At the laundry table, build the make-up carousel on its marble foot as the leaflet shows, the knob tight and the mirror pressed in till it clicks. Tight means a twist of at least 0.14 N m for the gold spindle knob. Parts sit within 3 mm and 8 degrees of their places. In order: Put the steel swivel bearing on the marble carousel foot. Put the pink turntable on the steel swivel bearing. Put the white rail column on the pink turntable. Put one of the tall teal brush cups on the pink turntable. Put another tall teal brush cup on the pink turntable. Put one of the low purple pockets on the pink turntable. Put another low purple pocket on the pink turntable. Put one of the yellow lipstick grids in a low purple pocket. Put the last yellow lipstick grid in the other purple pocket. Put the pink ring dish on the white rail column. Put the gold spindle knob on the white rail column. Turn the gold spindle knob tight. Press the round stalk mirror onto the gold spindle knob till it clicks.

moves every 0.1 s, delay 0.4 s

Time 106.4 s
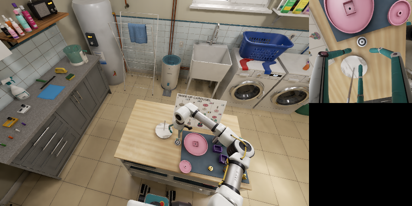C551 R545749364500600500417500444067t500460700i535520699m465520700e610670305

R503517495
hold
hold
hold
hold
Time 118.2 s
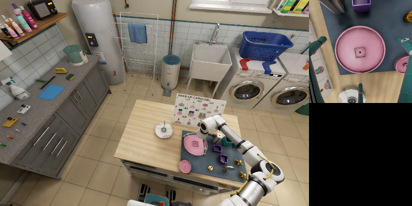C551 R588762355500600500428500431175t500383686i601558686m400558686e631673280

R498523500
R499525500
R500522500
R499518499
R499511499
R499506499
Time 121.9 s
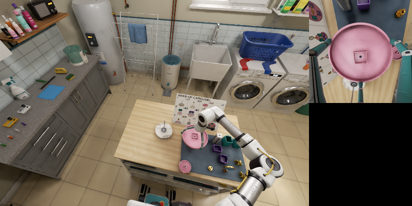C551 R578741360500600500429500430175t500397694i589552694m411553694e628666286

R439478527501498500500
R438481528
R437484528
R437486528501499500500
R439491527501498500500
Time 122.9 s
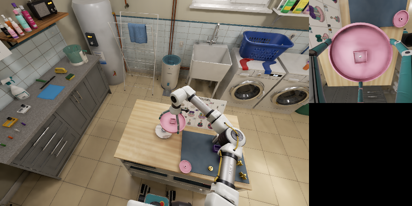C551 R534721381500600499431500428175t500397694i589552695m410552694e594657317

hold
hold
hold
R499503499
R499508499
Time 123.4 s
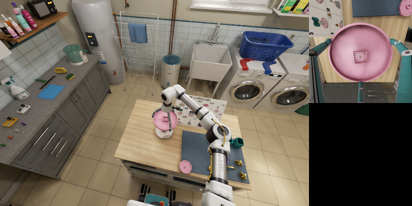C551 R522724387500600500432500427175t500397694i589552695m410552694e583658321

R499511499
R499510499
R499509499
R499508499
R499506499500500499500
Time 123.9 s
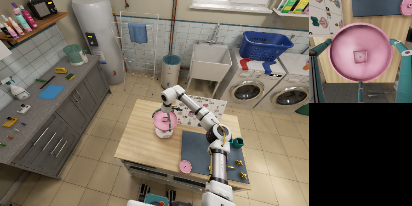C551 R522726387500600500432500427175t500397694i589552695m410552694e583659321

hold
hold
hold
Ri458473510m542471510
hold
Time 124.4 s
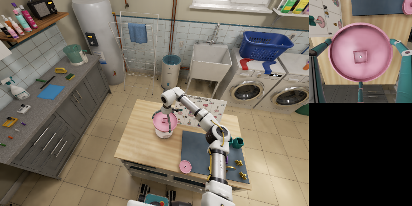C551 R522730387500600500432500427175t500397694i589552695m410552694e583661321

R498504499
R498515499
R499527499
R499537499
R499541499
R498544499
R499544499
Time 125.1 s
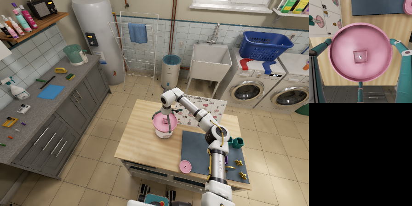C551 R522733387501600500432500427175t500397694i589552695m410552694e582662322

R498545498501500500500
R499542498
R499535499
R499528499
R499521499
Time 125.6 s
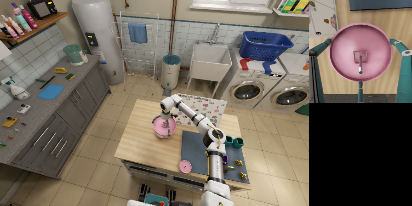C551 R522750387501600500432500427175t500397694i589552695m410552694e581670321

R499514499
R499507499
hold
Rt500536509i459473510
hold
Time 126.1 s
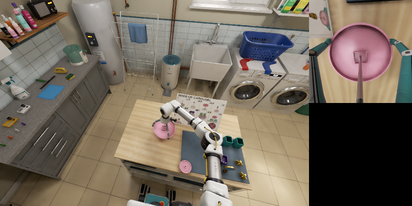C551 R522764387500600500432501427175t500397694i589552695m410552694e580677320

hold
Rt500518505i480487507m521485507
Rt500499500i500500501m500500501
Rt500499499i501500499m499500499
Rt500499499i501501499m499501499
Rt500499498i501501498m499500498
R499499499t500497498i502501498m498502498
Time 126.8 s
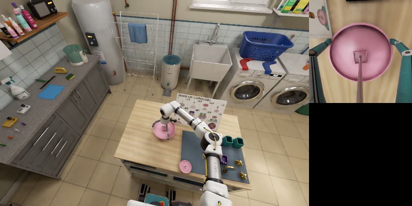C551 R522766387501600501432501427175t500396694i589552694m410553694e580678320

Rt500490494i509505493m492505493
Rt500491495i509504493m492505493
Rt500493496m493503495
Rt500497499i504502498
Rt500498499i502501499
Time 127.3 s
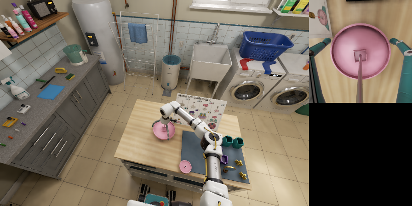C551 R522765387500600501432501427175t500391690i593555691m406555691e580678320

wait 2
R499490499m499500500
R499482499
R499472499
R499466499
R500458499
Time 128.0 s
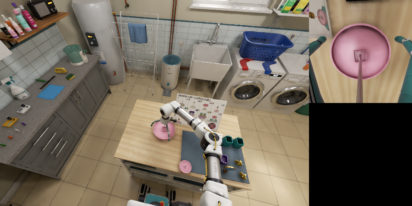C551 R522765387501600501432501427175t500383686i602559685m399558685e580678320

R500452499
R503447498500499500500
R506445497
R513445496499498500500
R519447494499497500500t500503502i497498503m504498503
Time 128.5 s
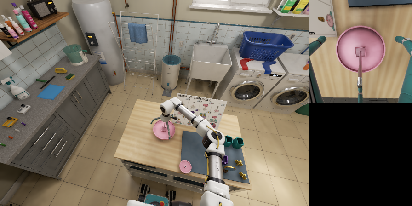C551 R522754387501600501432501427175t500383686i602559685m398558685e581673320

R527452492499496500500t500508506i493496507m509496507
R534457491500495500500t500512508i489494509m511494509
R542466489500493499500t500512509i489494509m511494509
R548475488499493499500t500511507i488493508m510494507
R551484487499492500500t500511505i489494505m511494505
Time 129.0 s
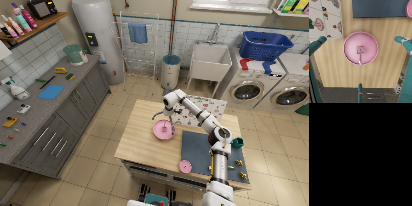C551 R527732386500600501433501425175t500385687i600558687m400557687e586663320

R553491486499492500500t500513503i489493503m511494503
R554498486500492500500t500510501i491495501m508495501
R554503486500492500500t500511500i490494500m509494500
R553506486500492500500t500512500i490494500m510494500
R553508486499492500500t500513500i490494500m511494500
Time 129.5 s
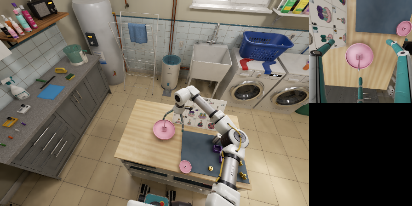C551 R547721381500600500442500419174t500406699i581547699m419547699e603657312

R553508486499492499500t500513500i490494500m511494500
R553508486500492499500t500512500i490494500m511494500
R553508486500492499500t500513500i490494500m511494500
R554508486500492500500t500513500i490494500m511494500
R554508486500492500500t500512500i489494500m511494500
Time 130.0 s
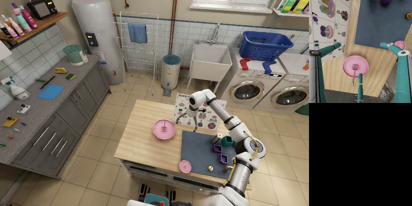C551 R569723376500600500451500413136t500426699i565537700m435537699e616658301

R554508486500492500500t500512500i489494500m511494500
R553508486500492500500t500512500i489494500m511494500
R553508487500492499500t500512500i490494500m510494500
R553508487500492499500t500504500i494497500m506496500e517500474
R553509486500492499500t500518497i477487496m523486496
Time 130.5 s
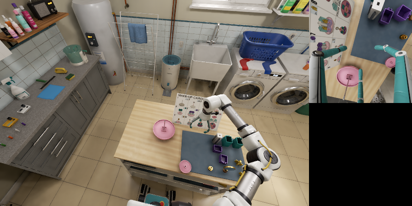C551 R588727372500600500460500408100t500445699i550528699m451529699e625660292

R553509486500492500500t500502500i497498500m503498500
R552510486500492500500t500511499i487492498m513492498
R549512487500493500500t500492502i509505502m490506502
R544513488500493500500
R534512491500495499500
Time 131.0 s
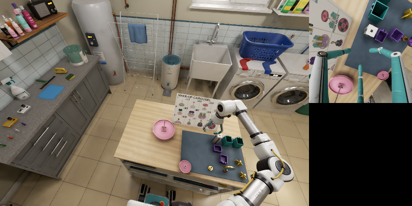C551 R610731367500600500471500404054t500465698i528517698m472516698e632660281

R524510494500496499500t500498500
R512507496
hold
hold
hold
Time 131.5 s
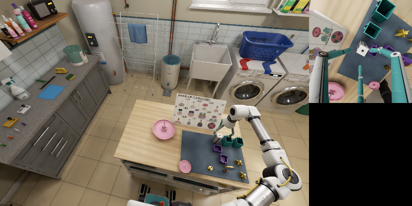C551 R628736362500600500480500402069t500459700i535520700m465521699e636662273

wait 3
R498498499
hold
hold
R497507499500501500500
R496515499
R497524498
R498526499
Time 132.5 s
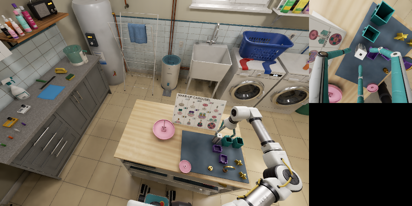C551 R630738362500600500482500402070t500459700i535520700m464521699e636663272

R498524498
R498519499t500503500i497499500m502499500
R498512499t500509500i493496500m507496500
Rt500512500i490494500m510494500
Rt500512500i490494500m510494500
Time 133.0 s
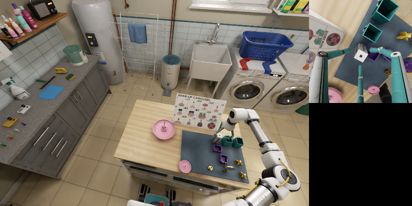C551 R630744362500600500481500402070t500459700i535520700m464521699e636665272

Rt500502500i498499500m502499500
Rt500512497i485491496m515491496
Rt500527491i468481487m532481488
Rt500541484i453472476m547473477
Rt500538485i455473477m544474478
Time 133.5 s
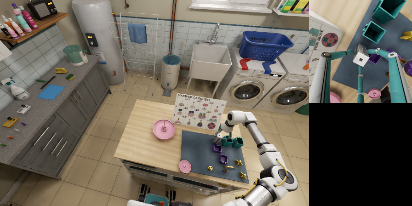C551 R630750362500600500481500402045t500472700i525515700m474515699e636667273

Rt500534487i458474479m540475480
Rt500531489i461474481m538475482
Rt500530490i462475482m537475483
Rm536476483
Rt500530490i463475482
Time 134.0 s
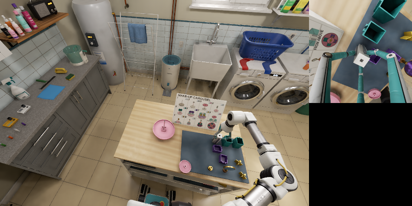C551 R630750362500600500481500402037t500476698i521514699m479514698e636667273

Rt500529490
Rm535476483
Ri464475483
R498493499
R496483500
R486471502
R470462506t500530490i463475482m536476483
R454459510
R443459514499499500500e488487523
R437462515e485487527
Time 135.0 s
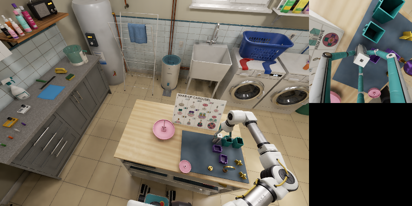C551 R629747362500600500481500402038t500475698i522514699m479514698e636667273

R434464515499499501500e483488529
R433467515499499501500e480489532
R432468515e478490532
R432468515t500529491i464474483m535476483e475489534
R432468515500498500500e472489535
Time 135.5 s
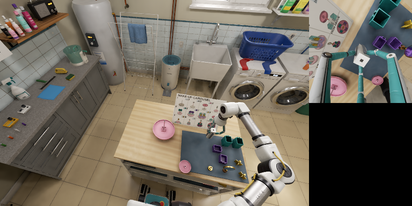C551 R611733367500600500481500402038t500475698i522514699m479514698e633662279

R432468515e470487535
R432468515
R432469515499499501500t500529490i465476483m533477484
R432469516
R431469515
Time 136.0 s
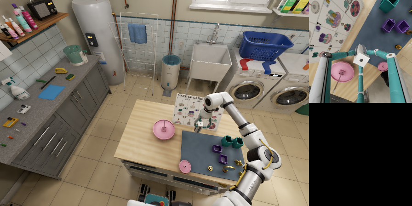C551 R582719374500600499483499401038t500475698i522513699m479513698e621656295

R431469515500499500500
R431470515500498500500t500530490i464475482m534476483
R431471515
R431475516
R431480515500499500500
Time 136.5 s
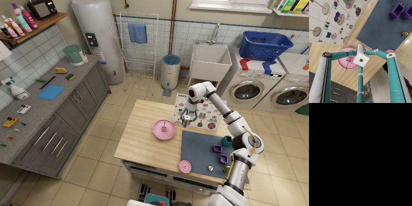C551 R555707380499600498485498401038t500474698i522513699m479513698e605650309

R439489513
R453501509
R471508505
R486507502
hold
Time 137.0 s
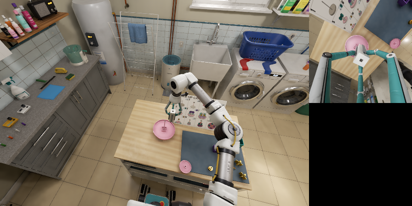C551 R529698387499600497487497401037t500474698i522513698m479513698e583644320

hold
Ri464474482m534475483
hold
hold
R499505498
